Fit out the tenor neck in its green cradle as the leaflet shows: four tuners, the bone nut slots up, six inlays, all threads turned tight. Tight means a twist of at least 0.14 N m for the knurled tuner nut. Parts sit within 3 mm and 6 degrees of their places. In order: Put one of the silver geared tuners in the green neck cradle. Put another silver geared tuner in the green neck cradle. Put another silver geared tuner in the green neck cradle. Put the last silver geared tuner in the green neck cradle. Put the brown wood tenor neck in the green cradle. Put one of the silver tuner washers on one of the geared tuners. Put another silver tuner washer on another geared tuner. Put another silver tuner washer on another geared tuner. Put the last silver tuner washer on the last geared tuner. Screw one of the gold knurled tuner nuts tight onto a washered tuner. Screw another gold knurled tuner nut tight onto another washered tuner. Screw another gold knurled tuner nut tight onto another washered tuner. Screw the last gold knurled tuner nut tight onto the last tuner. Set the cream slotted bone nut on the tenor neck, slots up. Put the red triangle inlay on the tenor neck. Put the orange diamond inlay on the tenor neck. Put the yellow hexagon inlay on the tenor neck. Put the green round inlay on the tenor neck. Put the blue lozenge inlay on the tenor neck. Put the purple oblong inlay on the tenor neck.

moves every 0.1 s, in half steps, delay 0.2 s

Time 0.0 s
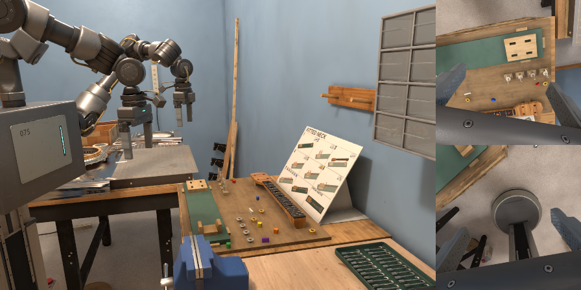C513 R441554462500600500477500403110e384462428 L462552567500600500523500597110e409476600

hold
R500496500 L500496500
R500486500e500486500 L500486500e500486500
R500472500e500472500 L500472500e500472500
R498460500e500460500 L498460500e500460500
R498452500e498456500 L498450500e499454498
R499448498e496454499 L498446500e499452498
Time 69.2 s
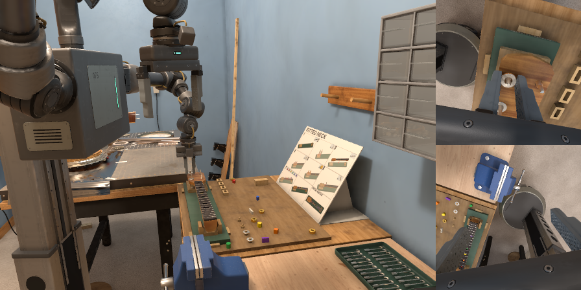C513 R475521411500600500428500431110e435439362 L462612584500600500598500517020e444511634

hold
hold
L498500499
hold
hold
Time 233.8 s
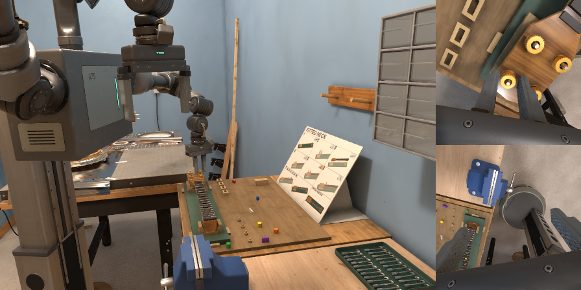C513 R469521403500600500422500437110e425439358 L473611586500600500420500440025e446515633

L500498500500386500500
L500498500500384500500e503496499
L498500499500386500500
L500500500500384500500
L500500500500384500500
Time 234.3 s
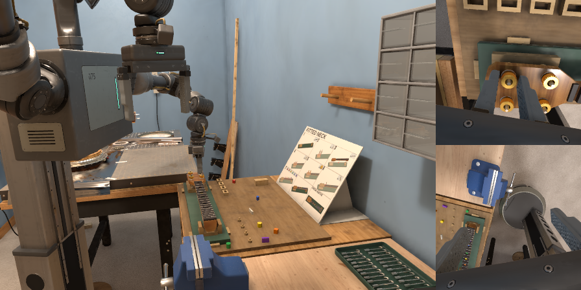C513 R469521403500600500422500437110e425439358 L473611586500600500511500401025e446515633

L500500500500386500500
L500500500500386500500
L498500499500386500500e502496501
L498500499500384500500
L500498500500386500500
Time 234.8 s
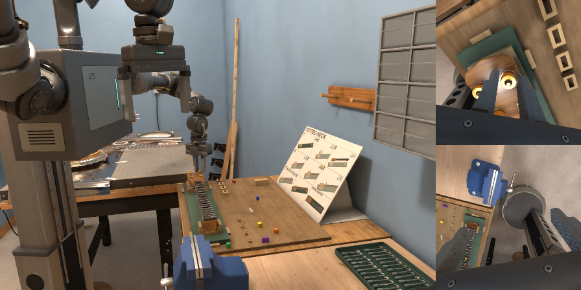C513 R469521403500600500422500437110e425439358 L473611586500600500587500450025e445516633

L500500500500386500500
L500500500500386500500
L500500500500386500500
L500500500500386500500e502498501
L500498500498384499500
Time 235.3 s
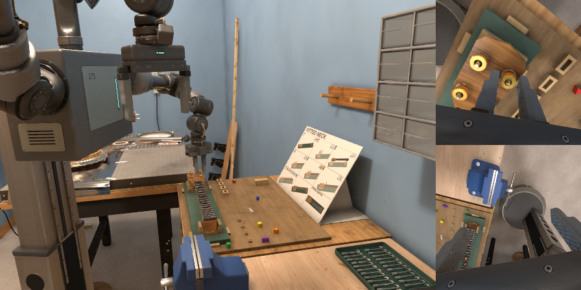C513 R469521403500600500422500437110e425439358 L473611586500600500581500559025e446516633

L500498500498386499500
L500500500500392500500
L500500500500432500500
L500500500500474500500
hold
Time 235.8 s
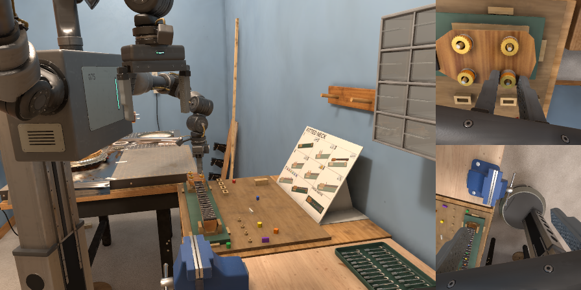C513 R469520403500600500422500437110e425439358 L473611586500600500501500600025e445516633

L501500498500500500474
hold
hold
hold
hold
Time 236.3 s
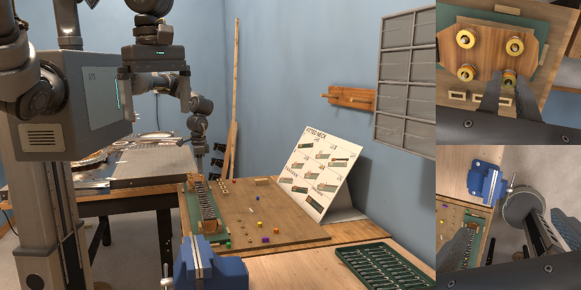C513 R469521403500600500422500437110e425439358 L473611586500600500489500599019e445516633

hold
L498500499500546500500
L498500499500594500500e503494499
L500500500499612502500
L500500500499614502500
L498500499500614500500
L498500499500616500500
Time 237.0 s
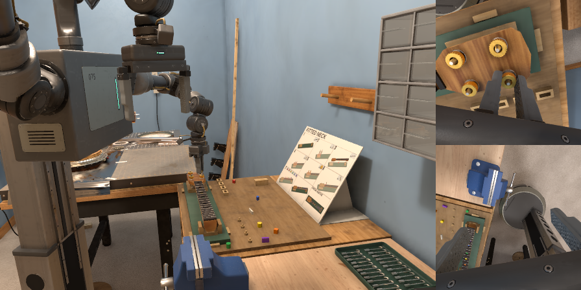C513 R469521403500600500422500437110e425440358 L473611586501600500532500595019e446515633

L498500499500614500500
L500500500500614500500
L500500500500616500500e503496499
L500500500500614500500
L500500500500616500500
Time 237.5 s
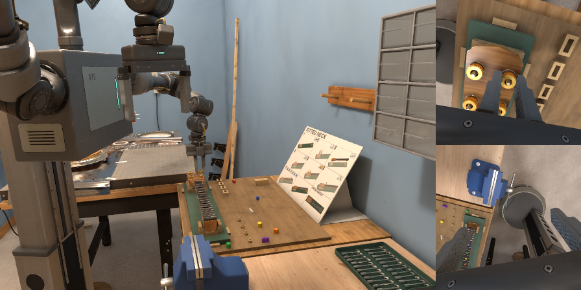C513 R469521403500600500422500437110e425440358 L473611586500600500600500510019e445516633

L498500499500616500500
L498500499500614500500
L500500500500614500500e503496499
L500500500500616500500
L500500500500616500500
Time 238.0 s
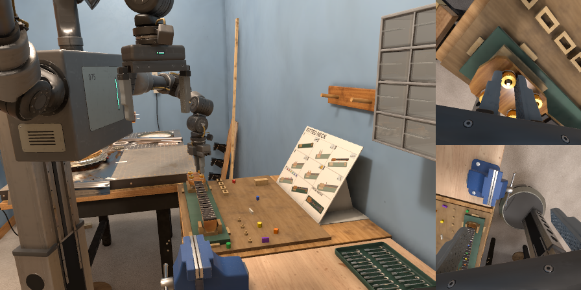C513 R469521403500600500422500437110e425440358 L473611586500600500566500425019e445516633

L500500500501616498500
L500500500500614500500
L500500500500612500500
L500500500500614500500e502496501
L500500500500614500500
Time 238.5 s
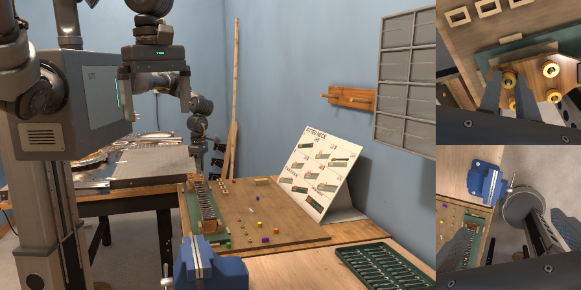C513 R469521403500600500422500437110e425439358 L473611586500600500458500409019e446515633

L500500500500614500500
L500500500500614500500
L500500500500616500500
L500500500500616500500e502496501
L500500500500608500510
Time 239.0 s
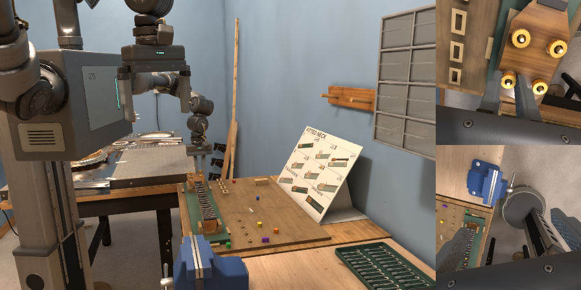C513 R469521403500600500422500437110e425439358 L473611586500600500401500490019e446515633

L500500500500568500507
L500500500500526500500
hold
hold
hold
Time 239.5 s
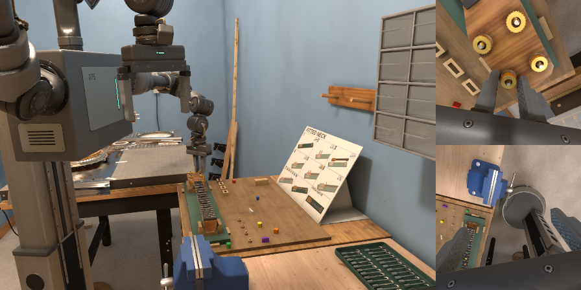C513 R469521403500600500422500437110e425440358 L473611586500600500419500559026e446515633

L498500499500454500500
L498500499500406500500
L500500500500386500500
L500500500500386500500e503496499
L499500502500386500500
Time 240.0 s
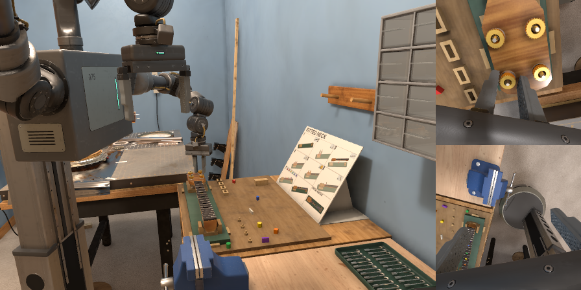C513 R469521403500600500422500437110e425440358 L473611586500600500402500520026e446515633

L500498500501386498500
L500500500500386500500
L500500500500386500500
L500500500500386500500
L498500499500384500500
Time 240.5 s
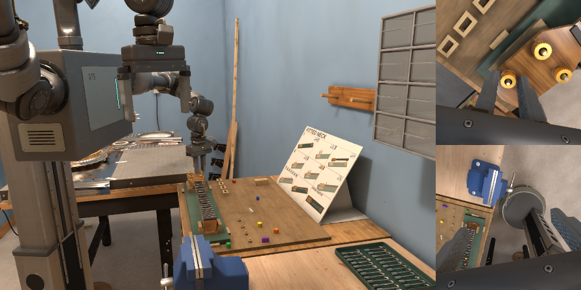C513 R469521403500600500422500437110e425439358 L473611586500600500434500425026e446515633

L500500500500386500500e503496499
L500498500500386500500
L501498498501386498500
L500500500500384500500
L500500500500386500500
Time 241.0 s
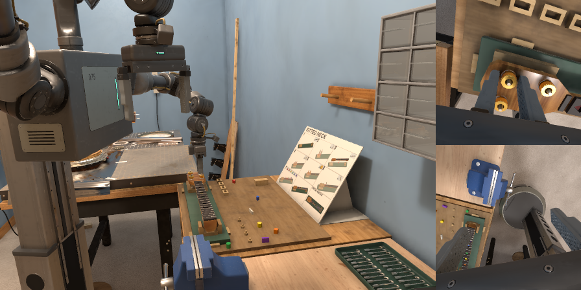C513 R469521403500600500422500437110e425440358 L473611586500600500532500405026e446515633

L500500500500386500500
L500500500500386500500e502494501
L500500500500386500500
L501500498500386500500
L498500499500386500500
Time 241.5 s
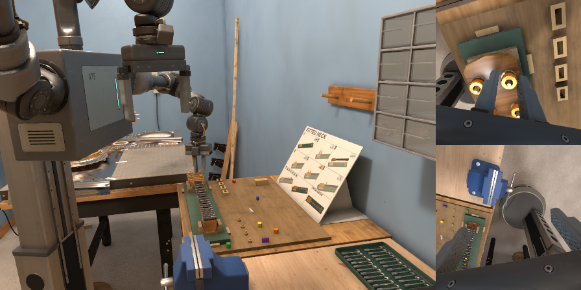C513 R469520403500600500422500437110e425439358 L473611586500600500598500481026e445515633

L500500500500384500500
L500500500500384500500
L500500500500386500500
L500500500500386500500
L500498500498384499500e500492500
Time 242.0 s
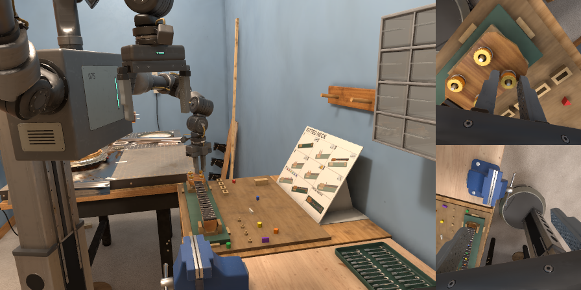C513 R469521403500600500422500437110e425439358 L473611586500600500566500575026e446516633

L498500499498392499500
L500500500500434500500
L498500499500474500500
hold
L500500500500500500474
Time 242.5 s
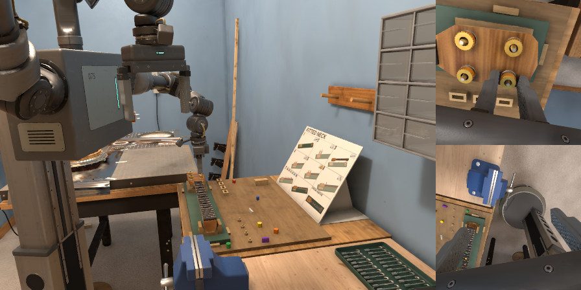C513 R469521403500600500422500437110e425439358 L473611586500600500490500599026e446515633

hold
hold
hold
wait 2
L500500500500546500500
L500500500500594500500
